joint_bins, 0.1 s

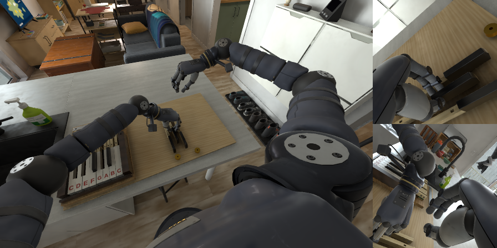R joints 63 71 -60 91 138 -63 -70, 519 -281 1132, 11 42 -90, 24 87 43, 14, tips 15 32 124, 24 61 125, 6 61 126, -10 40 66, -21 39 59. L joints 69 -4 -87 63 94 -53 -42, 477 -205 952, 0 -3 -100, 18 98 -3, 7, tips 15 -36 124, 23 -58 125, 6 -58 125, -10 -40 59, -21 -39 54. Torso joints 793. Base. Camera 113 -42 1497, 51 -34 -79, -55 -83 0

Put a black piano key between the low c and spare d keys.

128 128 128 128 128 128 128 38 128 128 128 128 128 128 128 128 128 128 128 128 128 128 128 131 130 130 133 128 126 133 0 128 128 128 128 128 128 128 128 128 128 128 128 128 128 128 128 128 128 128
